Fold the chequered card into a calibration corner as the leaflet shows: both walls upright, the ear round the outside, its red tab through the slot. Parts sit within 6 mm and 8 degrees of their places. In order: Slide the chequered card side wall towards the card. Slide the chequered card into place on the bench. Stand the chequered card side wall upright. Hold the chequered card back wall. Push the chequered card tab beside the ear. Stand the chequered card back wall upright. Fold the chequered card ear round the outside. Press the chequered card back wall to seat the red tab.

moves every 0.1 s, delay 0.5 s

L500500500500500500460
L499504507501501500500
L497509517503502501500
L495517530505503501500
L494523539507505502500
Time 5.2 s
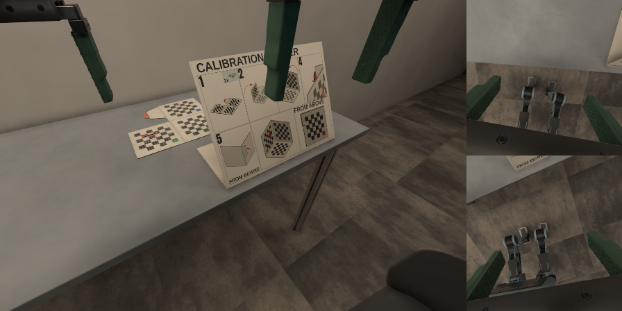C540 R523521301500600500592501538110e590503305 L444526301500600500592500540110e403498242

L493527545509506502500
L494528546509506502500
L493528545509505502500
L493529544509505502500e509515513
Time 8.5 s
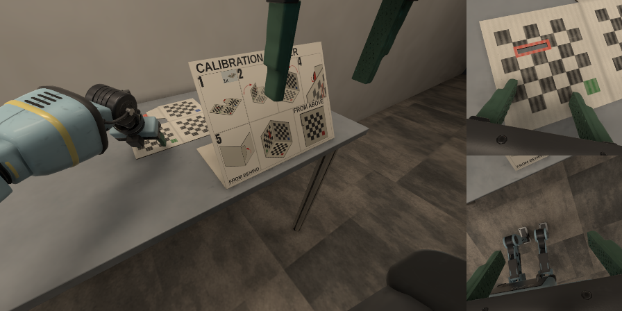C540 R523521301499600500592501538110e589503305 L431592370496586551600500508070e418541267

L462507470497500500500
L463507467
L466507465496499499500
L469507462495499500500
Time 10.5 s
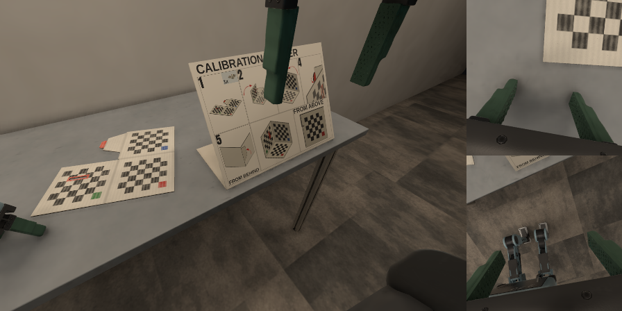C540 R523521301499600500592501538110e590503305 L389594295498596527600500508070e366535208

L499488493496496498500
L496486490496490496500
L494487486496487494500
L493488485495487494500
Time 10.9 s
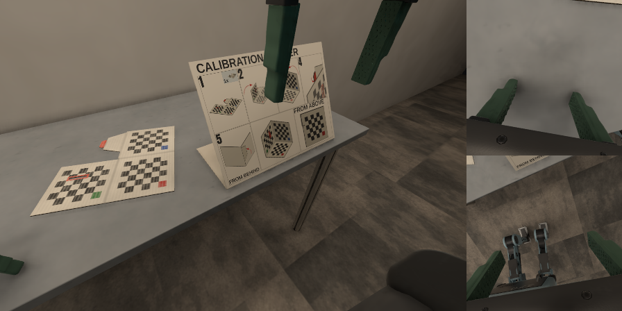C540 R523521301500600499592501538110e590503305 L392594279498599517600500508070e365534198

L493488485495486494500
L493488486496486494500
L495492489497490496500
L498496495
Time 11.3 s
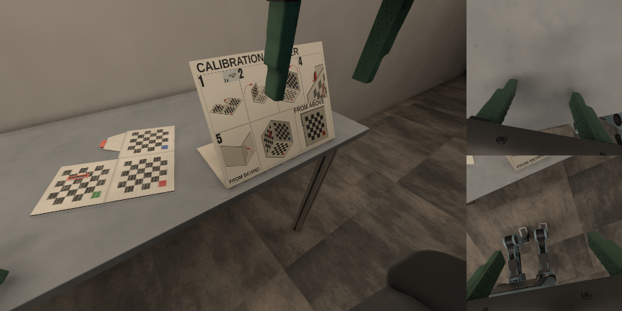C540 R523521301499600500592501538110e590502305 L392590274501599511599497515070e365533196

hold
hold
hold
hold
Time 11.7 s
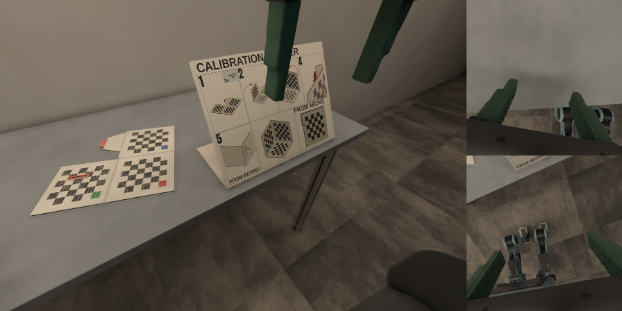C540 R523521301499600500592501538110e590502305 L389585268509599505593490535070e364533191

L501501500
L502500500 B501502500
L503500500
L503500501 B501503500
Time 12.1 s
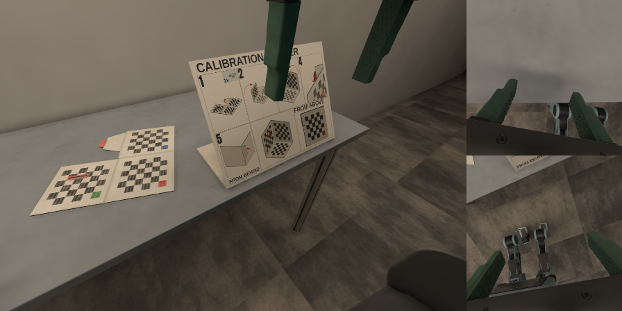C540 R523521301500600500592501538110e590502305 L388584266510599504592489538070e364533190

L504500501 B501504501
L505500500 B502505501
L505501500 B502505501
L506501501 B502505500
L508500501 B503506500
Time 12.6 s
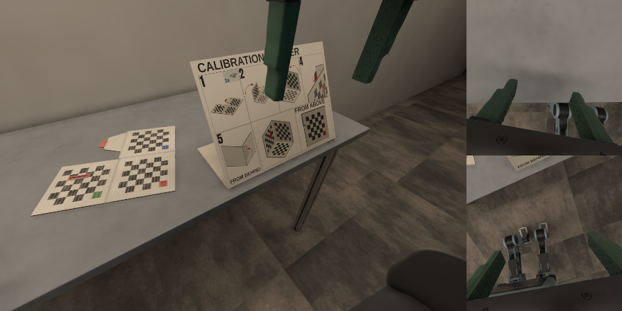C540 R523521301500600500592501538110e590502305 L389584266510599504592489538070e365533190

L509500501 B503507501
L509500501 B503508501
L509500501 B503509501
L510500501 B504509501
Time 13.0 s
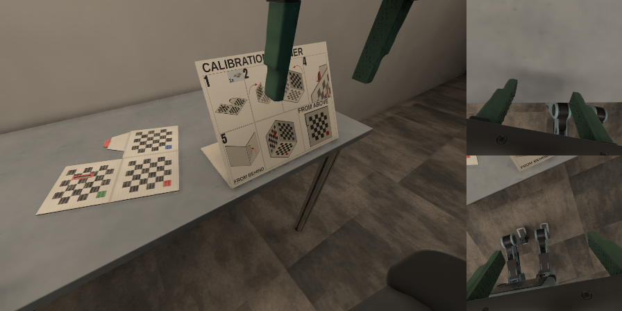C540 R523521301500600500592501538110e590502305 L391584267510599504592489538070e365533191

L511500501e501496505 B504509501
L512500501e502494507 B504510501
L512500501 B504511502
L512500501500501499500 B504511502
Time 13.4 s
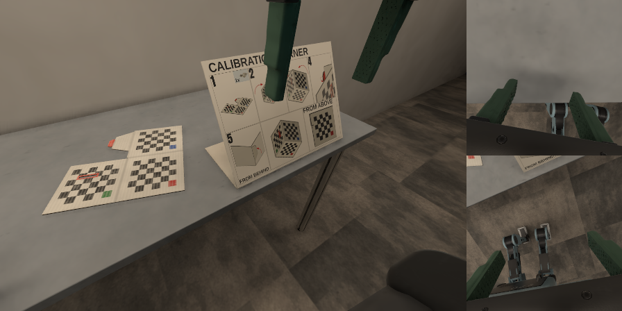C540 R523521301500600500592501538110e590502305 L395584267510599504592490538070e365532192

L513500502 B505512501
L515500502 B505512501
L515500502 B505513501
L515500501 B505513502
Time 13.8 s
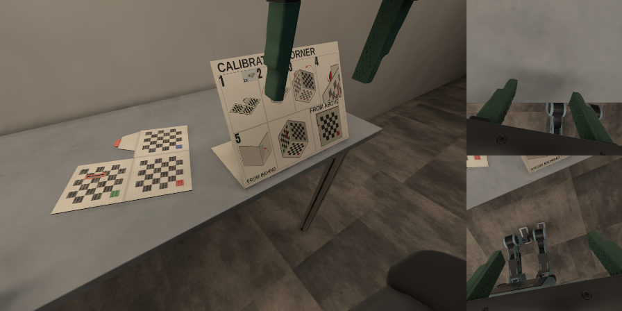C540 R523521301499600500592501538110e590502305 L400584268509599504592490538070e365531194

L516500501 B505514502
L516500501 B506514502
L516500502500501500500 B506514501
L517500502 B506515502
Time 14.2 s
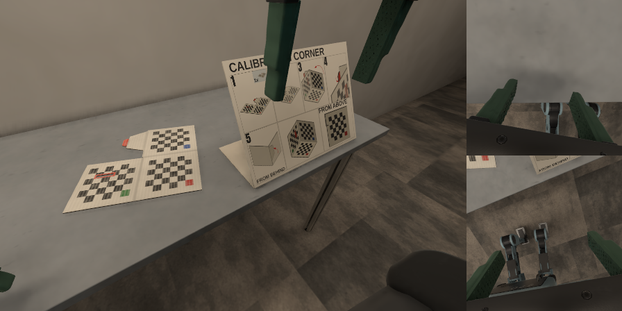C540 R523521301500600500592501538110e591502305 L406584268510599504592489537070e366530197

L518500502e504492512 B506515502
L517500501 B506515502
L517500501 B506516502
L519500501 B506516502
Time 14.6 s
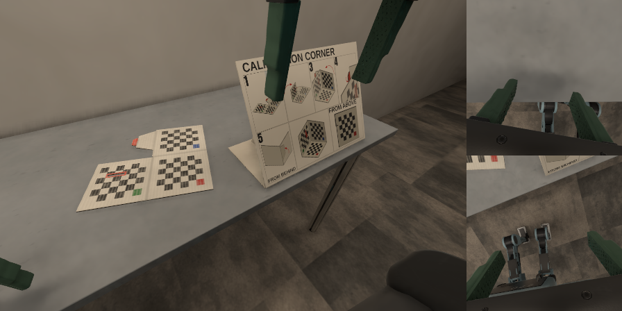C540 R523521301500600500592501538110e591502305 L413584269510599504592489537070e367529201

L518500501 B506516502
L518500502500501500500 B506516502
L519500502 B507516502
L519500502 B507516501
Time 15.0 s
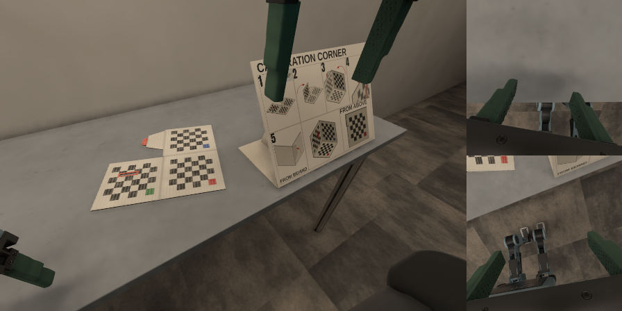C540 R523521301500600500592501538110e591502305 L420584270510599504592489536070e368527207

L519500502 B507517501
L518500501 B506517502
L519500500e508493514 B506516502
L519500501500501499500e508494514 B506516502
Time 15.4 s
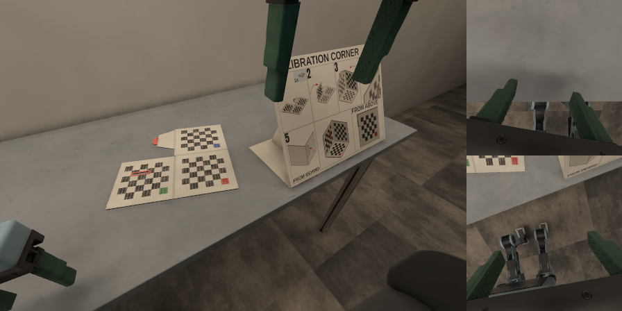C540 R523521301500600500592501538110e591503305 L428584270510599504593490536070e370525212

L519500502e508495514 B507516502
L518500502 B507516502
L518500501 B506516502
L519500501500501500500 B506516502
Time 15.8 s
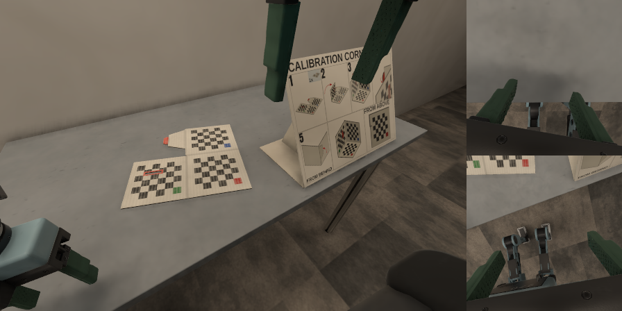C540 R523521301500600500592501538110e591502305 L436584271510599504593490536070e373524219

L518500501 B506516502
L517500501 B506516502
L517500501 B506516502
L517500501 B506515502
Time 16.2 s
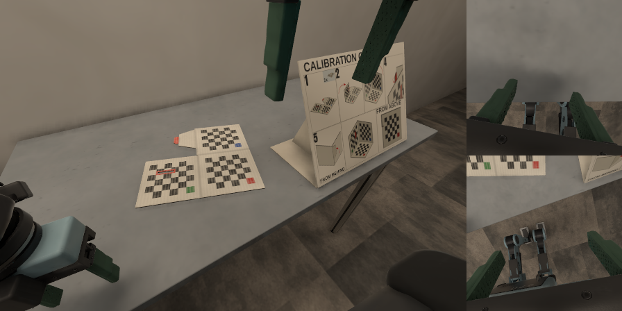C540 R523521301500600500592501538110e591502305 L444584272510599504593489535070e377521225

L517500501e512494513 B506514502
L517500501500501500500 B506514501
L516500501 B506514501
L515500501 B505514502
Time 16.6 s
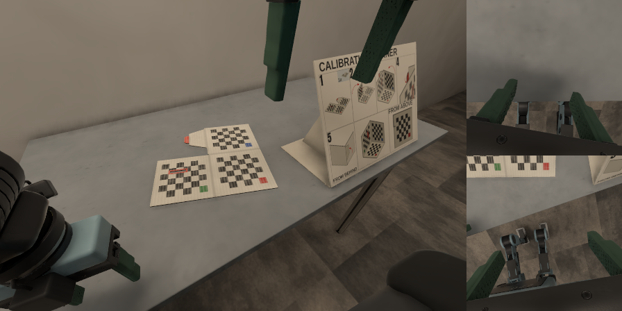C540 R523521301500600500592501538110e591502305 L452584272510599504593489534070e381520232

L515500501 B505513502
L515500501 B505513501
L515500501 B505512501
L513500501 B505512502
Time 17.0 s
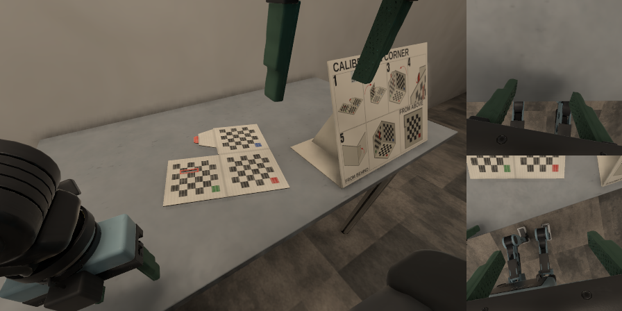C540 R523521301500600500592501538110e591502305 L459584273510599503594490534070e385518237

L512500500 B504511502
L512500500500501500500e509496507 B504511501
L512500500e510495507 B504510501
L511500501 B504509501
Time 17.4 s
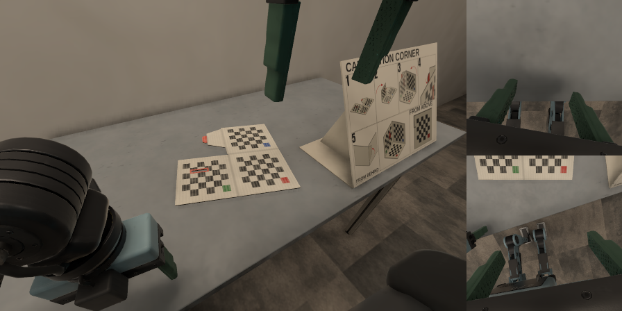C540 R523521301500600500592501538110e591502305 L466584273510599504594490534070e390517242

L510500501 B504509501
L510500501 B503508501
L509500500 B503508501
L508500500 B503507501
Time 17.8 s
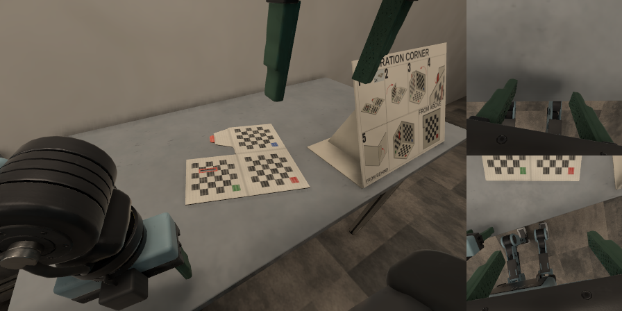C540 R523521301500600500592501538110e591502305 L471584273510599504594489533070e394516246

L507500500 B503506500
L506500501 B502505500
L506499500 B502505501
L505499500 B501505501
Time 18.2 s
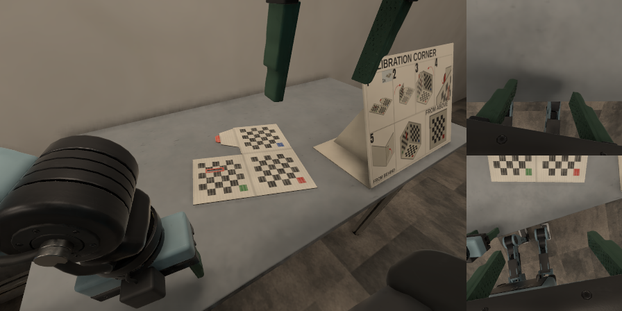C540 R523521301500600500592501538110e591502305 L475584274510599503594490533070e398515249

L504500500 B501504501
L503500500 B501503500
L503500500500501500500
L502500501 B501501500
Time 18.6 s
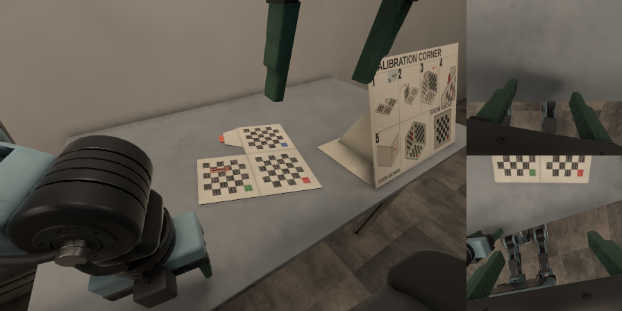C540 R523521301500600500592501538110e590502305 L478584274510599503594490533070e400515251

hold
hold
hold
hold
